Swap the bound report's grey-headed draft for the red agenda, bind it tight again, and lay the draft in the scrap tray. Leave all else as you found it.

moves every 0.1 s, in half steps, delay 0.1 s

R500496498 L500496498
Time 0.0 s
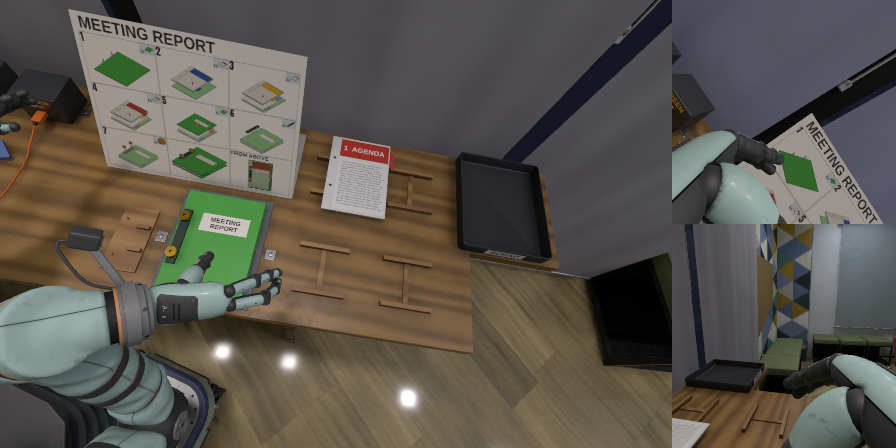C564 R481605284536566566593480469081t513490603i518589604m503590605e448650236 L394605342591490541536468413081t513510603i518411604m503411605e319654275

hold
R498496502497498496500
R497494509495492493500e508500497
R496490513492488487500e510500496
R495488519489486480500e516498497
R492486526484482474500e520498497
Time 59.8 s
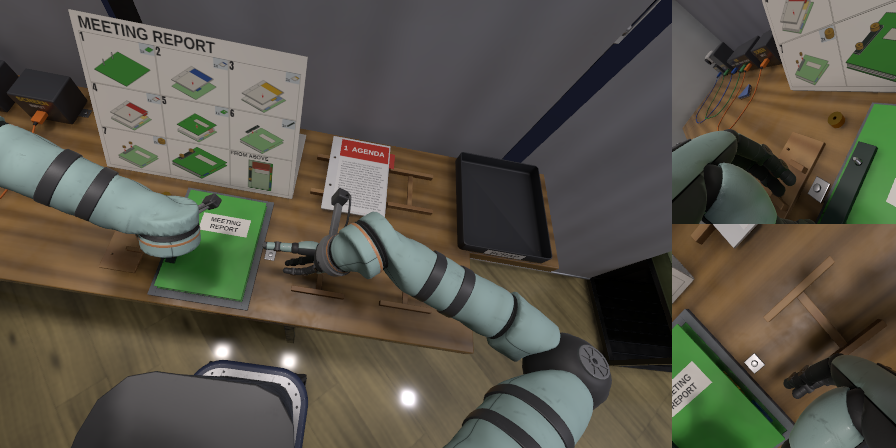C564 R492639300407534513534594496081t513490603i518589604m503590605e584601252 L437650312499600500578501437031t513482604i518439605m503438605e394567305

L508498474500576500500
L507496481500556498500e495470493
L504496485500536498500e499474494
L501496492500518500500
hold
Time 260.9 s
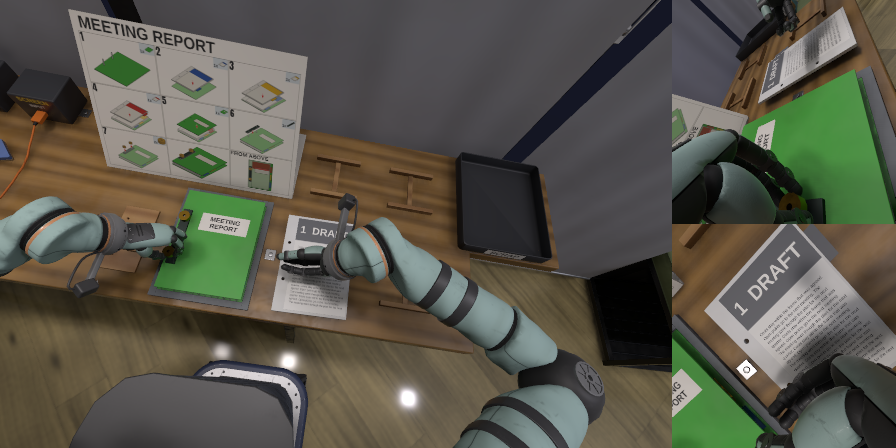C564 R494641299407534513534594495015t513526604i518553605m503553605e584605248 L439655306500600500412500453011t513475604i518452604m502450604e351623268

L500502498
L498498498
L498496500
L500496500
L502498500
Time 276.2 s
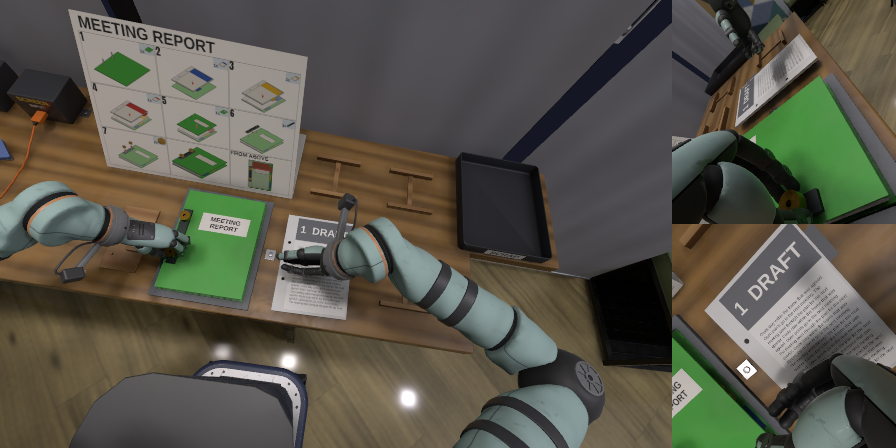C564 R494640299407534513534594495015t513526604i518553605m503553605e584605248 L438657306499600501401499489014t514474604i518448605m503446605e351618272

L502496500498602500500t500483494i499510496m500505498
L502496498500602500500t501482493
L504496497500604500500
L504496497500604502500
L504494497500602502500
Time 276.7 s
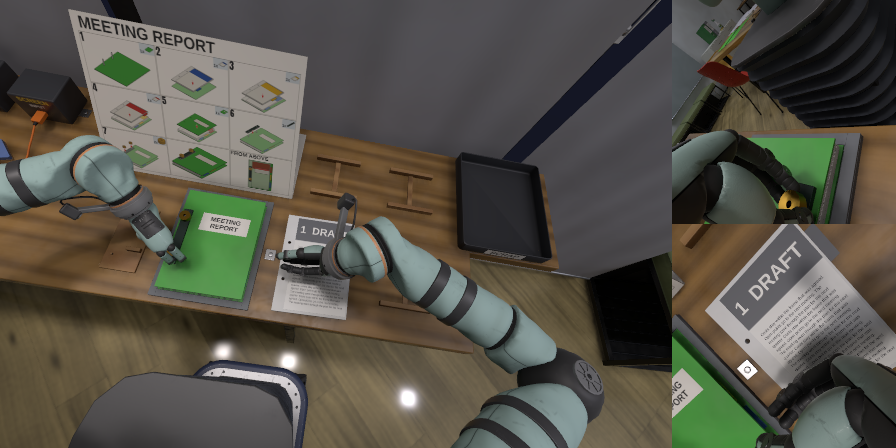C564 R494641299407534513534594495015t513526604i518553605m503553605e584605248 L438657307500600501443500582013t515474604i518449604m503448604e367604293

L505494495500602502500
L505496495500604502500t498481494m500503499
L503496495500604502500
L503494493500602502500
L505494493500602502500
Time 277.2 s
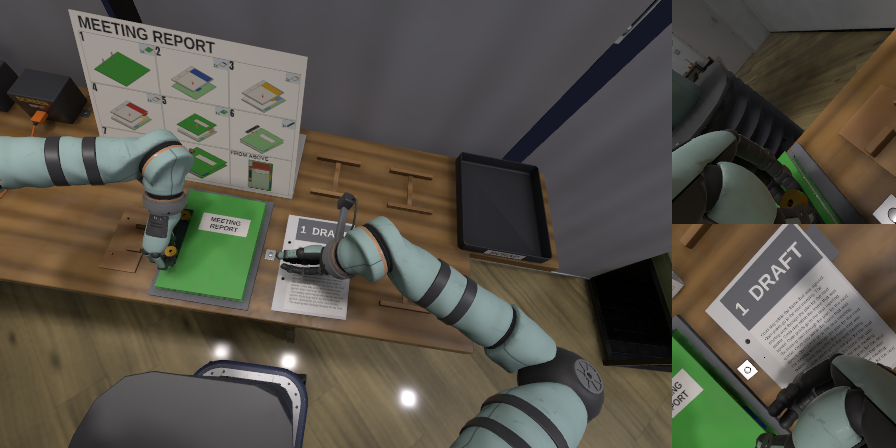C564 R494641299407534513534594495015t513526604i518553605m503553605e584605248 L438657307501600501527499596013t516474604i518448604m503448604e383592303

L503496493500604502500t496481493
L503496491501604504500e556454509
L503496491501604504500
L501496492500604502500
L499496492500602500500t495483493i499512496
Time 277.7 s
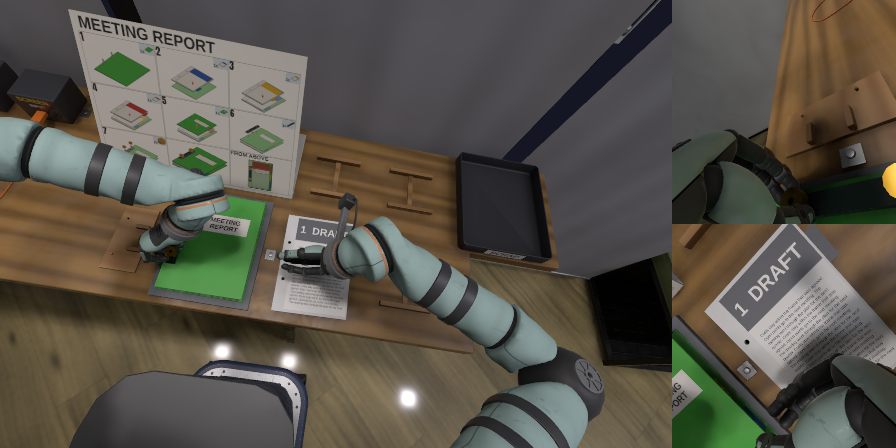C564 R495641299407534513534594495015t513526604i518553605m503553605e584605247 L438657307500600501595500531013t516473604i518447605m503448604e399578306

L499496492500602502500
L499496492500602502500
L497496492500602502500e501462494
L497496492500604500500t497484494m501506498e485462494
L495496493498596500500e479466493
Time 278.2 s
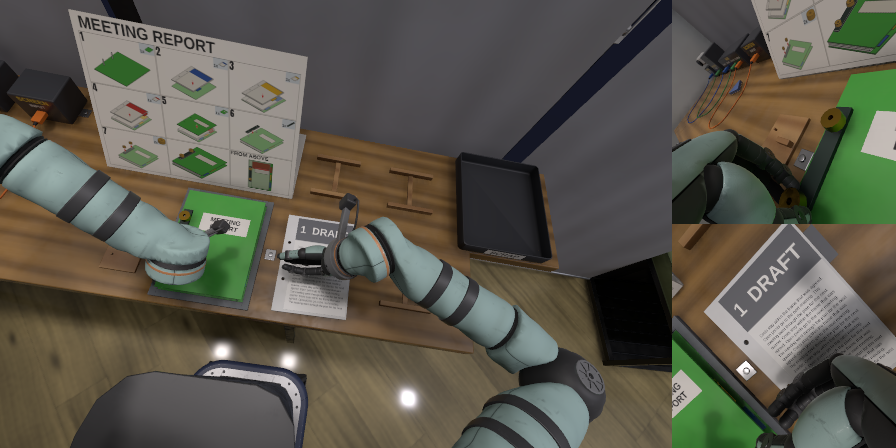C564 R495640299407534513533594495015t513526604i518553605m503553605e584605247 L439657307500600501573501432013t513472604i518447605m503446605e403563305

L495496493498560500500e483480495
Le493494497
hold
hold
L495496495500498500500t498488496i499509497m500505498
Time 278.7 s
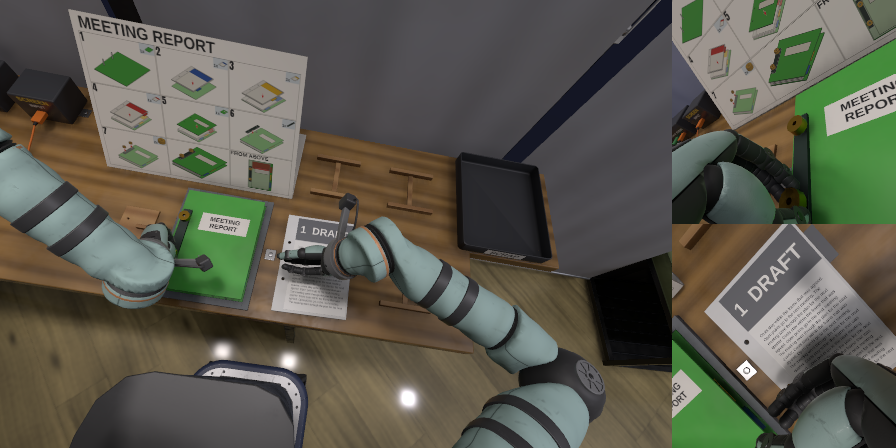C564 R495641299407534513533594495015t513526604i518553605m503553605e584605247 L439657307499600500544500410013t513472604i518447605m504446605e401561304

L495496495502496500500t499496499i500503499m500502499
L495496495502496500500t500501500i500499500m500499500
L495496495500488500500t500501500i500499500m500499500
L497496496500454498500t500502500i500498500m500498500
L498498498502416498500t499502500i500498500m500498500
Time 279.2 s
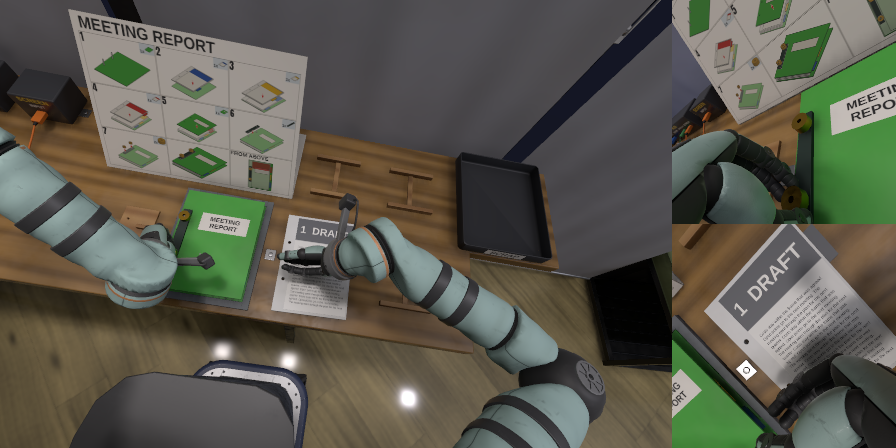C564 R495640299407534513534594495015t513526604i518553605m503553605e584605247 L438656306500600500559501419018t513475604i519444605m504444605e403562304

L500498498500400500500t500503500i500497500m500497500
L500498498500400500500m500498500
L500498498502400500500t500503500i499499500e491548508
L498498498502398500500t500503500
L498498498500398498500
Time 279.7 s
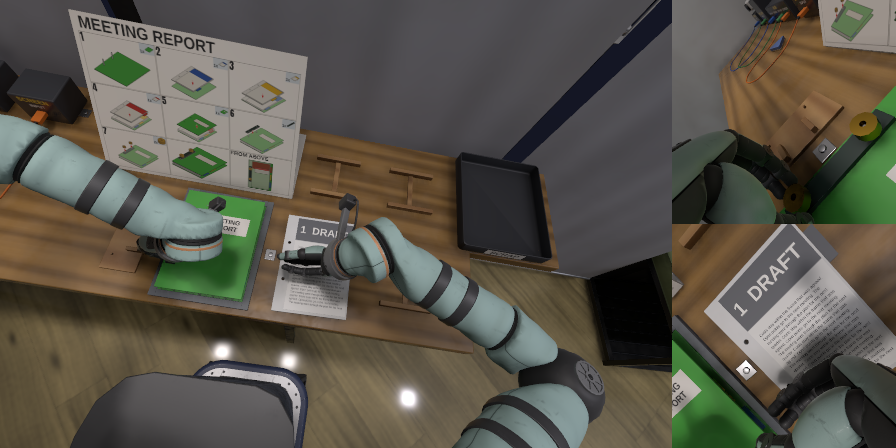C564 R495641299407534513533594495015t513526604i518553605m503553605e584605248 L439657306499600501600501493024t513478604i518441605m504441605e403571306

L498496498500400498500
L498498498502400500500
L498498498502400500500
L498498498500400498500t500501500e439560486
L498498500500400498500
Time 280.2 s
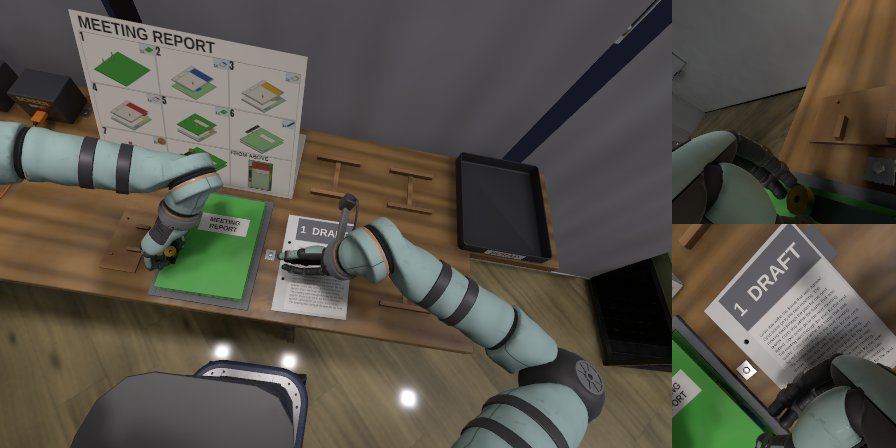C564 R495640299407534513533594495015t513526604i518553605m503553605e584605248 L439656306500600500553500585026t513480604i518441605m504441605e389588305

L496500499502400500500
L496500499502398500500
L498498498500398498500
L500498498500400498500
L500498498502400500500
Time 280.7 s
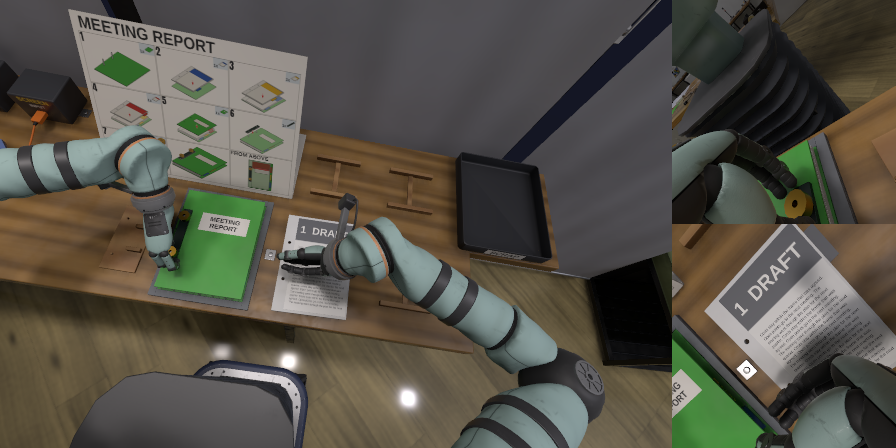C564 R495641299407534513533594495015t513526604i518553605m503553605e584605248 L438657306500600500459500591026t513480604i518441605m504441605e369603294

L499498496502400500500e435552438
L499498496500398498500
L500498498500398498500
L500498498502398500500
L502498498502398500500
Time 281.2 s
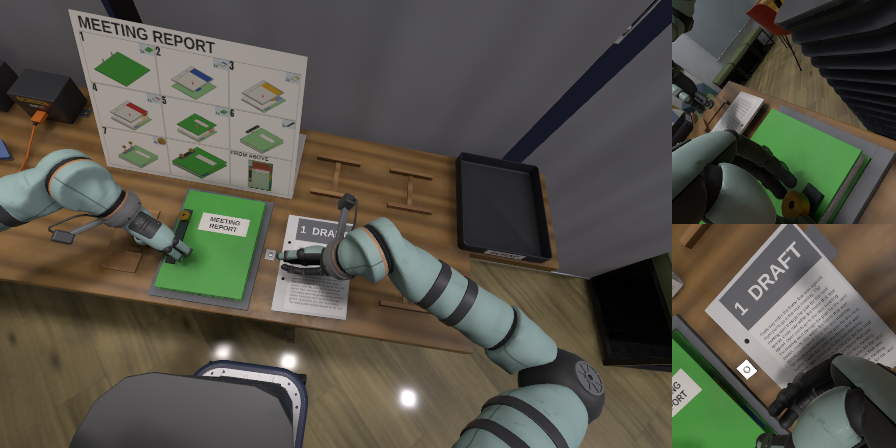C564 R494640299407534513534594495015t513526604i518553605m503553605e584605248 L438657306499600500404499526026t513480604i518441605m504441605e355613280

L501498496500398498500e481540448
L501496496500406498500e497550454
L502496498502442498500
L502496500502480500500
hold
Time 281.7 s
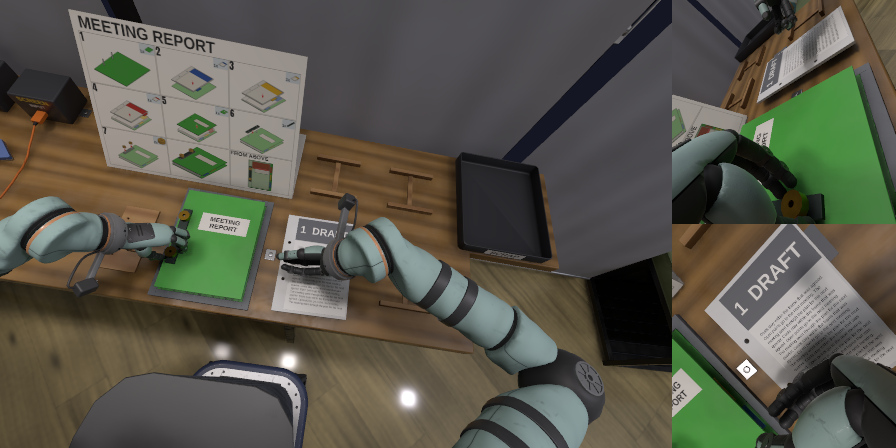C564 R494640299407534513534594495015t513526604i518553605m503553605e584605248 L438656306500600501412500453026t513480604i518441605m504441605e351623267

hold
hold
L499498496
L499500496
L499500496
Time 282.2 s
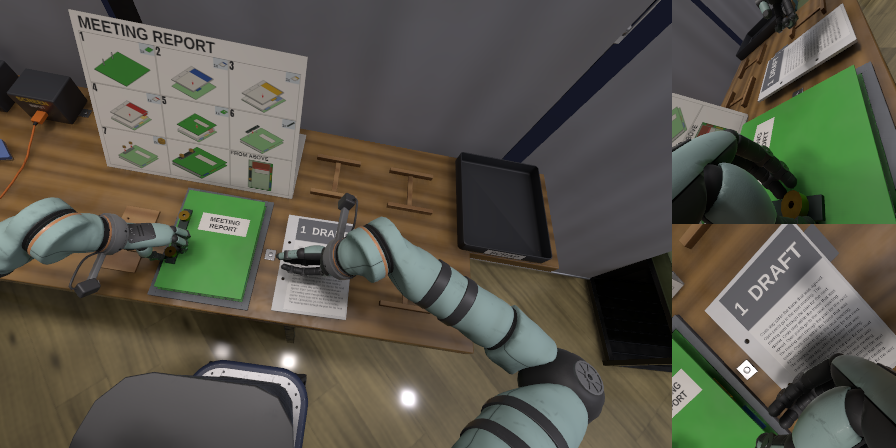C564 R494640299407534513534594495015t513526604i518553605m503553605e584605248 L438657306499600501412500453026t513480604i518441605m504441605e351623267

hold
hold
L498496498500502498500t500498500i500503500m500503500
L498496500498504498500t500496500i500505500m500505500
L498496500498504500500i500505500m500505500
L500496498500504500500t500496500i500505500m500505500
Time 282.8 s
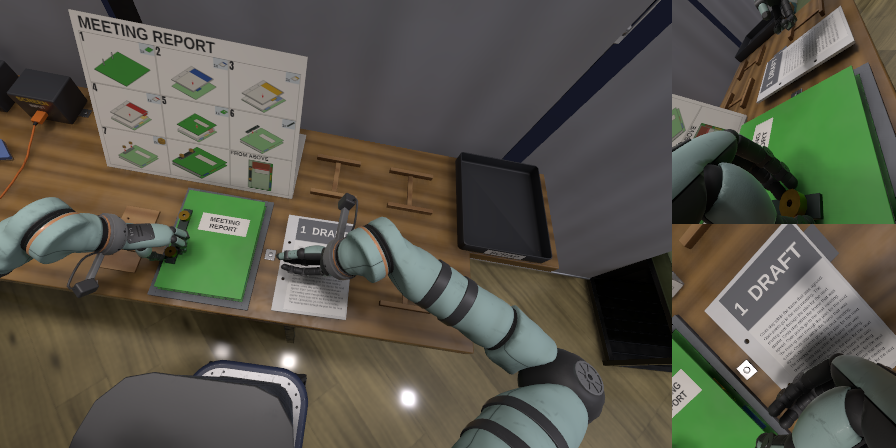C564 R494640299407534513534594495015t513526604i518553605m503553605e584605248 L438657306500600500411500455021t513478604i518445605m504445605e351623267

L500496498500504500500t500497500i500503500m500505500
L500498498500512500500t500497501i500500499m500500499
L499498496500546500500t500498499i500504499m500502499
L497498496500582500500t501490497i500508498m500504498
L498498500500598500500t501484494i499512496m500507497
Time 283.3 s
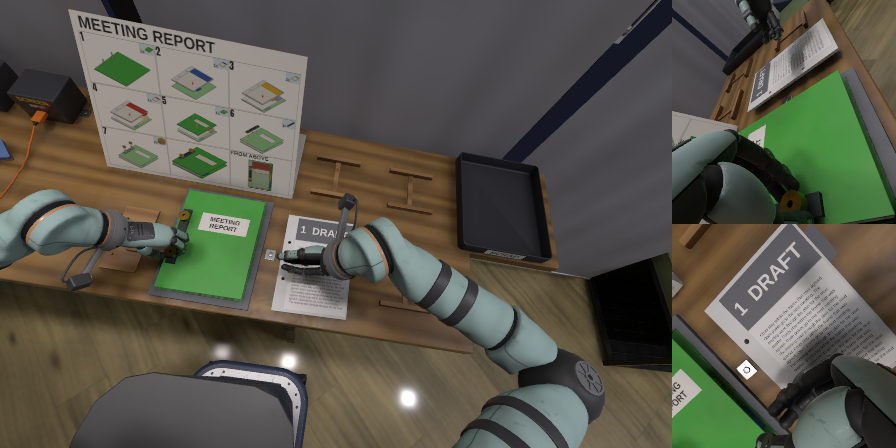C564 R495640299407534513534594495015t513526604i518553605m503553605e584605248 L438657306500600500404500471017t513476605i518446605m503446605e350621269

L500498500500602500500t501483494i499513496m500508497
L500496498500602498500
L500496498500602498500
L502496500500602500500t500483494
L504496499500602502500m501506498
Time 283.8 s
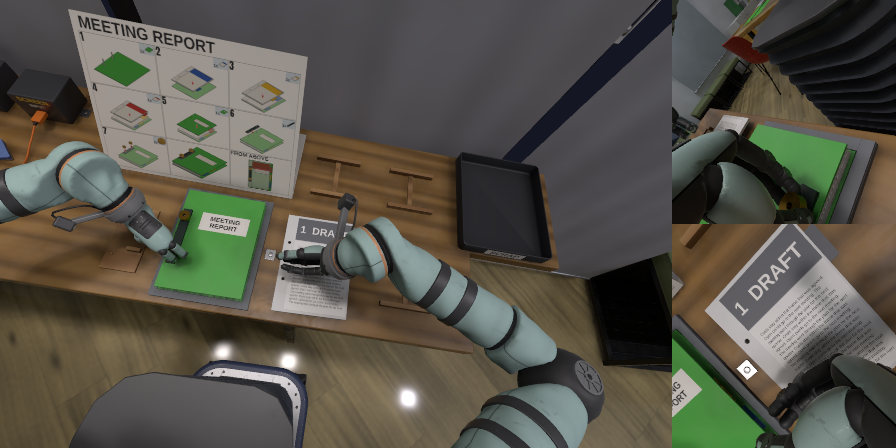C564 R494641299407534513534594495015t513526604i518553605m503553605e584605248 L438657306501600500428501569013t514474604i517450605m503449605e363607289

L502496498502604502500
L501496496502604502500
L503496495500602502500
L503496495500602502500t498482493i500510496m500504498
L503496495502602502500
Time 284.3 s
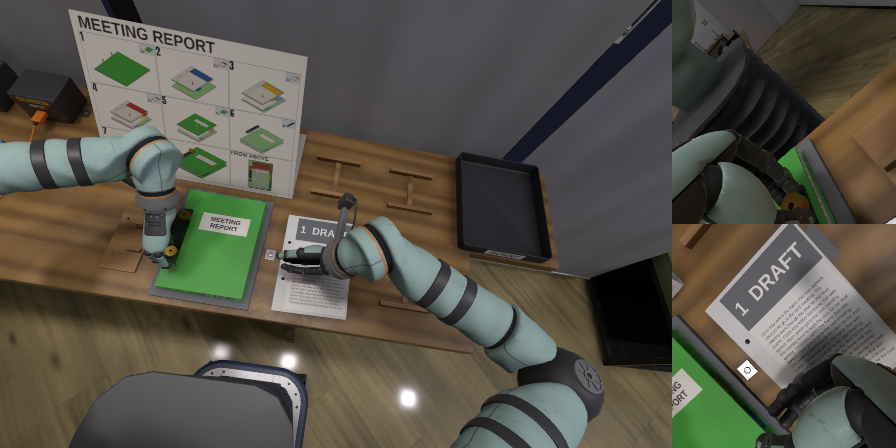C564 R494641299407534513534594495015t513526604i518553605m503553605e584605248 L438657307501600500508500600013t515475604i517450605m504450605e379595301

L503496493502604502500
L503496493500604502500t496482494
L503496493500604502500e556454509
L503496493502604500500
L503496491502602500500
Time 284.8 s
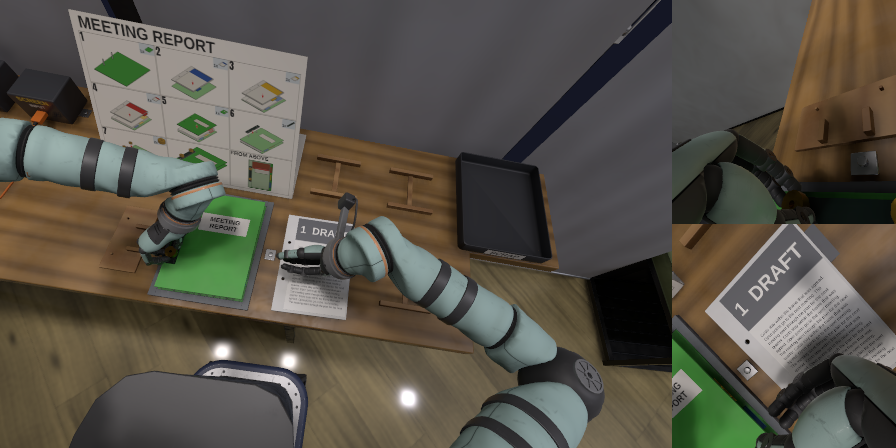C564 R494641299407534513534594495015t513526604i518553605m503553605e584605248 L438657307500600500587500549013t516475604i518449605m503449605e396581306

L501496492500602500500
L501496492500604500500t495483494
L499496492502604500500
L498496490502602500500e501464494
L496496490500602500500e485468494
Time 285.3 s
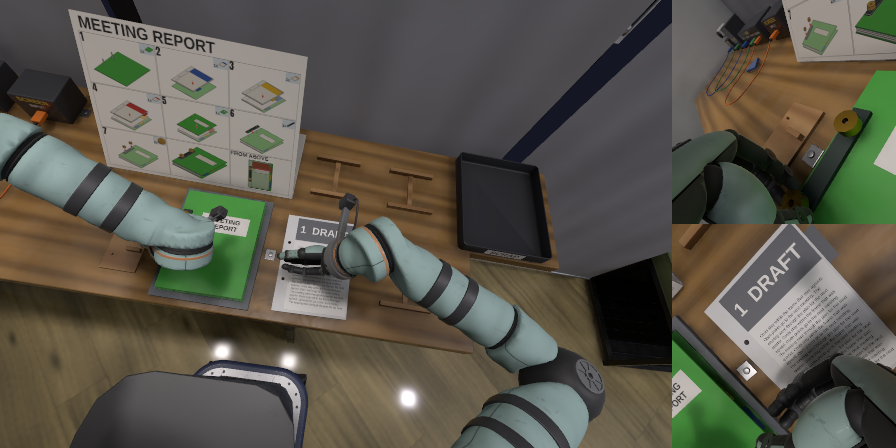C564 R495641299407534513533594495015t513526604i518553605m503553605e584605247 L438657307500600500585500447013t514474604i519448605m503448605e403566305

L497496492500596500500
L496496490500560500500
hold
L495496493500504498500i498513495m501507497
hold
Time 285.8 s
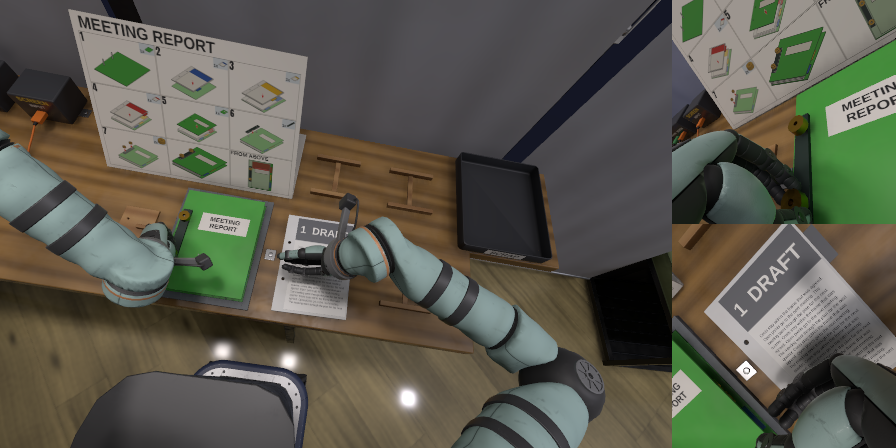C564 R495641299407534513533594495015t513526604i518553605m503553605e584605248 L439657307500600500544500410013t514473604i519448605m503447605e400561304

hold
L495496493500498500500t497488496i499510497m500505498
L495496493500496500500t499496499i500503499m500502499
L495496493500494498500t500501500i500499500m500499500
L495496493500488498500t500501500i500499500m500499500
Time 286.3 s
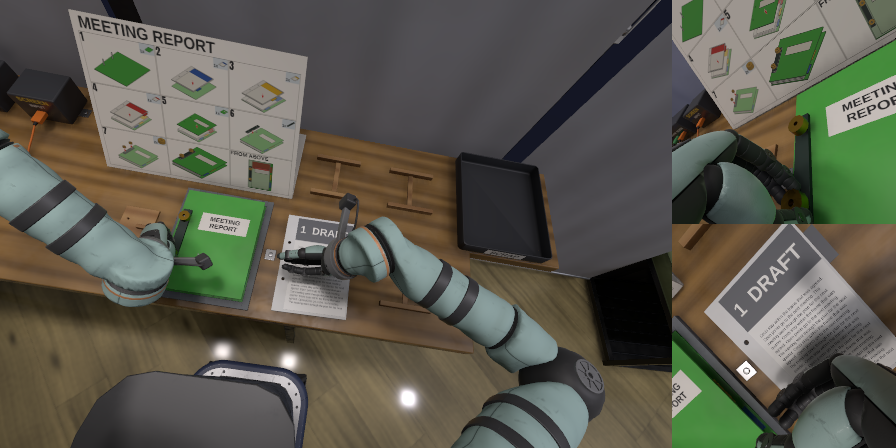C564 R495641299407534513533594495015t513526604i518553605m503553605e584605248 L439657307499600500545500411014t514474604i518447606m504447605e400561304

L497498494502454500500t499502500i500499500m500498500
L499498496502418500500t499502500i500499500m500498500
L500498498500402500500t499504500i500496499m500496500
L500498498500398500500
L500498498500398500500
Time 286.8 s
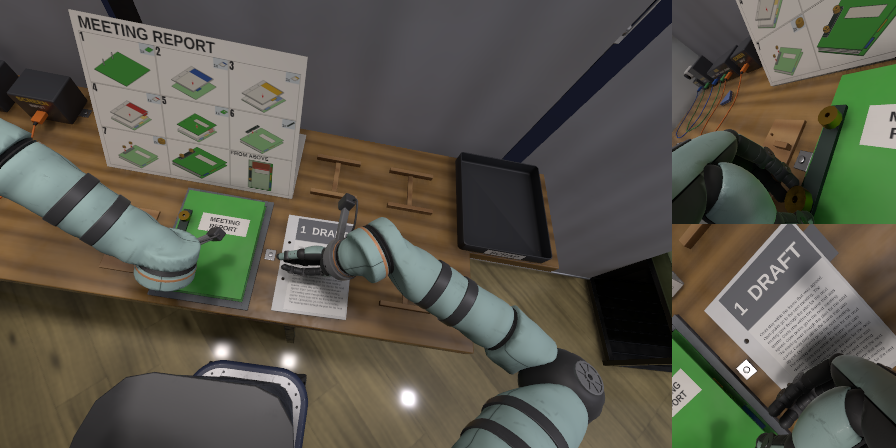C564 R495641299407534513533594495015t513526604i518553605m503553605e584605248 L438656306500600500585500447021t514477604i518443606m504444605e403567305

L498498498500398500500m500499500e483550505
L498498498500400500500i499500500
L498498498500400500500
L498498498500400500500
L498498498502400500500
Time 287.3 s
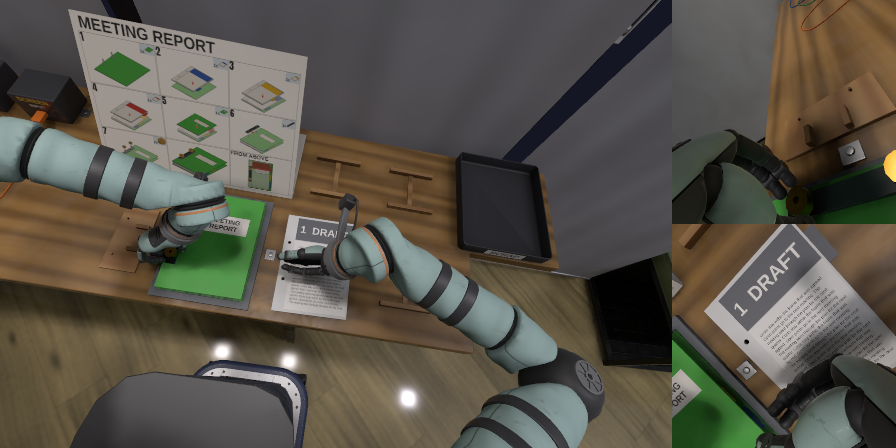C564 R495641299407534513533594495015t513526604i518553605m503553605e584605248 L438656306500600500587500550026t513480604i517441605m504442605e395582306

L498498498502400500500
L498498498500400498500e434564478
L498498498500400498500
L496500499500398500500
L498500498500398500500
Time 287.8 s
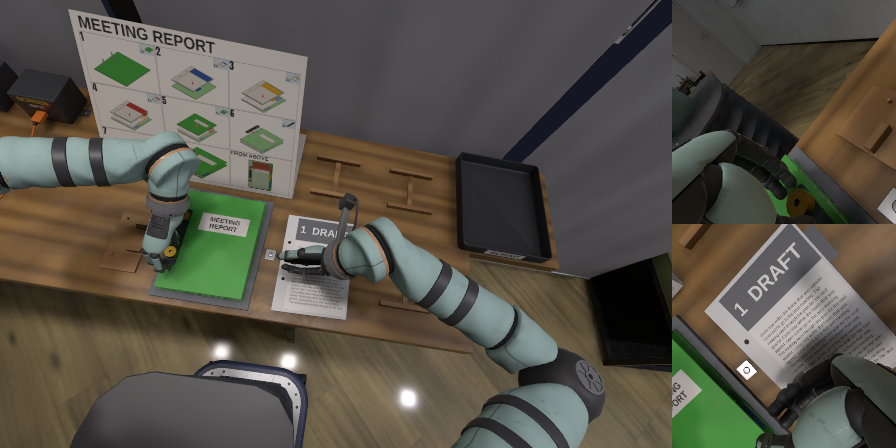C564 R495640299407534513533594495015t513526604i518553605m503553605e584605248 L438656306500600500517500599026t513480604i517441605m504442605e381595301

L498498498500400500500
L497496496500398500500
L499498496500398500500
L502498498500400500500
L502498498500400500500e451544433
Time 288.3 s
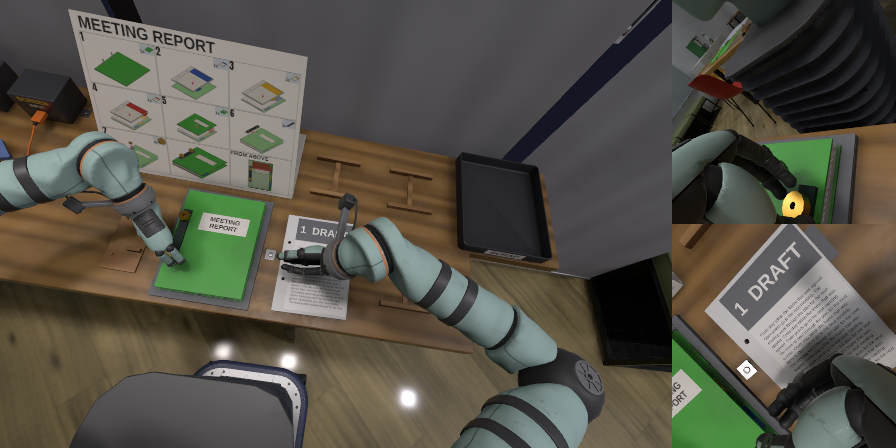C564 R494641299407534513533594495015t513526604i518553605m503553605e584605248 L438656306500600500427500568026t513480604i517441605m504442605e361609287

L500498498500398500500
L499498496502398500500
L501498496502400500500
L504498497500406498500e497548456
L502496500500440498500
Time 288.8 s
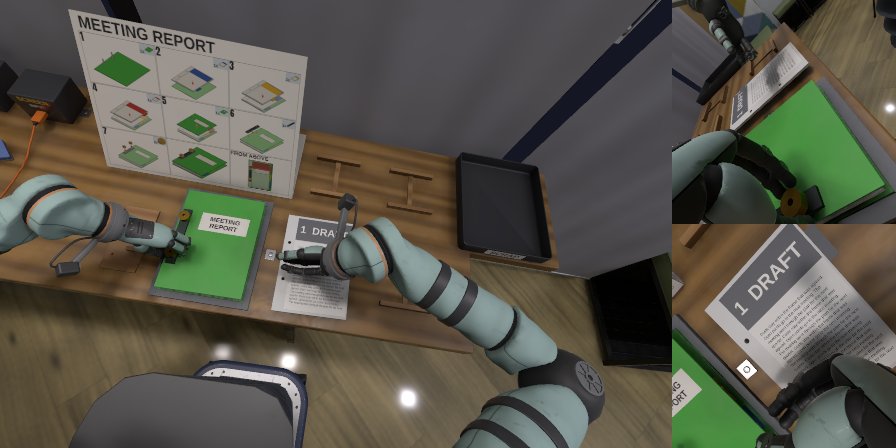C564 R494640299407534513534594495015t513526604i518553605m503553605e584605248 L438657306499600500402499478026t513480604i517441605m504442605e350619270

hold
L502498498
hold
hold
hold
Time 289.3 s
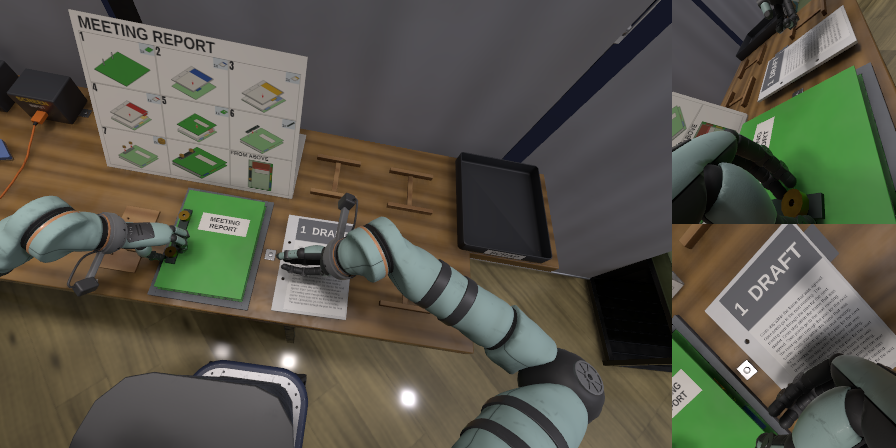C564 R494641299407534513534594495015t513526604i518553605m503553605e584605248 L438656306500600499411500454026t513480604i517441605m504442605e351623267

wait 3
L500498500t500496500i500504500m500505500
L502498500502502500500i500509500
L502498498502504500500t500496500i500504500m500505500
L500496498500504500500t499499500i500504500m500505500
L500496498500504500500t500498500i500501500m500501500
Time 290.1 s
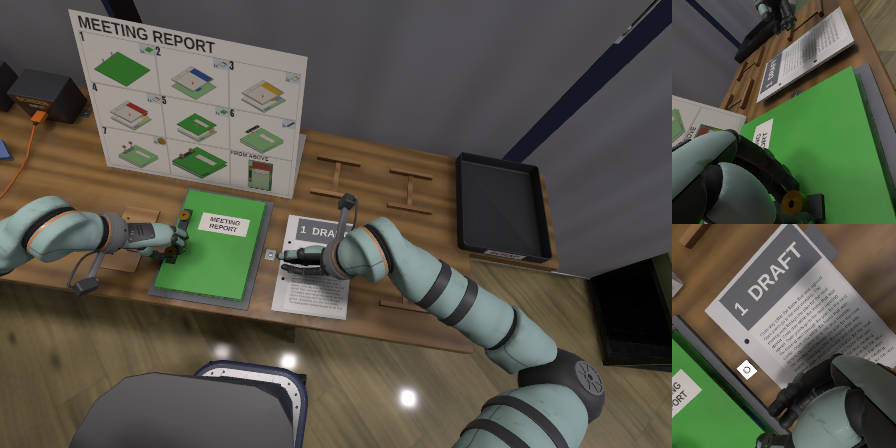C564 R494641299407534513534594495015t513526604i518553605m503553605e584605248 L438657306500600500411500455018t513477604i517446605m504446606e351623267

L500498498500512500500t500493498i500505498m500502498
L500498498500546502500t501487496i500508497m500503498
L500498498500582502500t501487496
L500496500500598500500i500508498m500504499
L500496500500602498500t500486495i500509497m500504498
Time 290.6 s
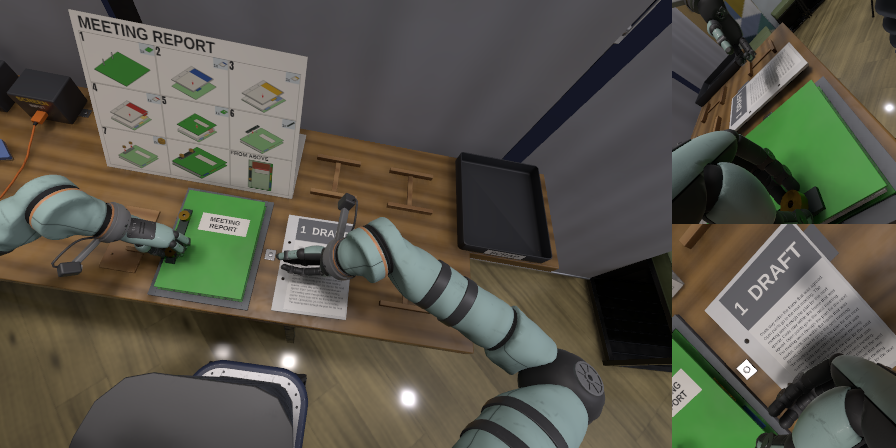C564 R494640299407534513534594495015t513526604i518553605m503553605e584605248 L438657306499600500400499498014t514475604i518448605m503448605e351619272

L500496500500602500500t500485495i499510497m500505498
L502496500500604500500t500484495
L502496498498604500500i499511496m501506498
L502496498500602502500t500483494
L504496497500602502500
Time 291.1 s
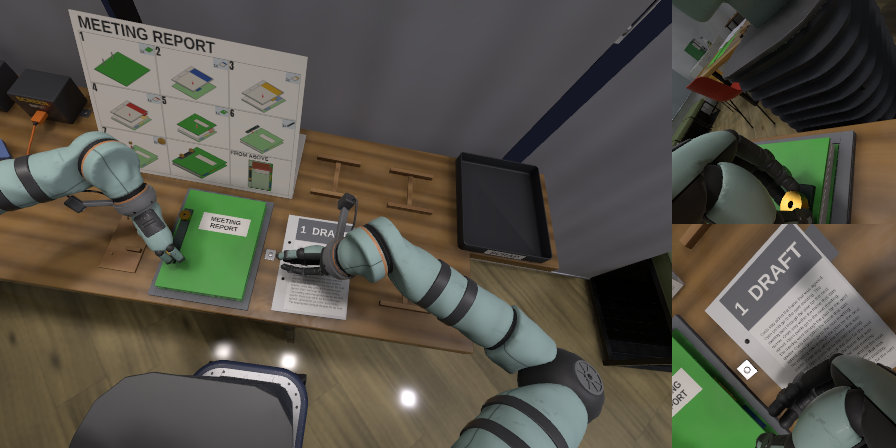C564 R494641299407534513534594495015t513526604i518553605m503553605e584605248 L438657307500600500443500582014t514475604i517449605m504449605e363607289

L503496495500602502500
L501496496500602502500
L501496496500604502500
L503496495500604502500
L503496495500602502500
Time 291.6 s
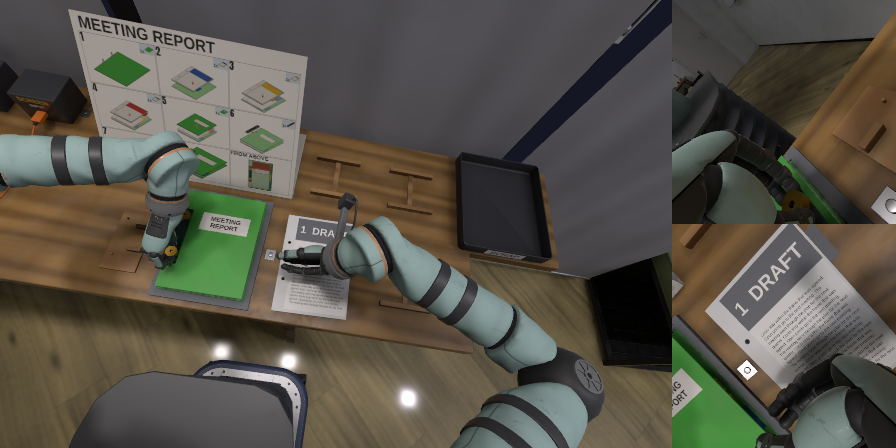C564 R494641299407534513534594495015t513526604i518553605m503553605e584605248 L438657307501600500545499589014t515475604i518449604m504449604e387589304

L501494494500602502500t498482494m500504499e563452514
L501496494500604502500
L501496494500604502500
L501496494500602500500
L501496494500602500500
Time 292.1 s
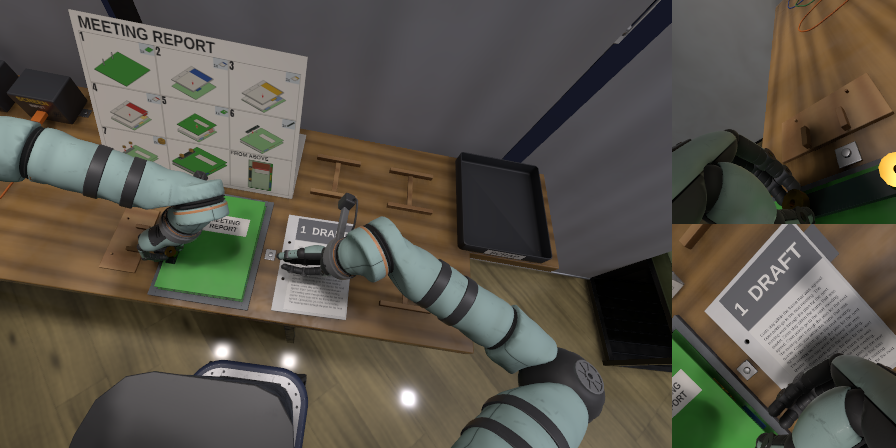C564 R495641299407534513533594495015t513526604i518553605m503553605e584605247 L438657307500600500599500513013t515474604i518448605m504448605e400575306

L501496494502604500500t497484494
L499496494502604500500e510462496
L499496494500602502500
L499496494500602502500
L499496494500596500500
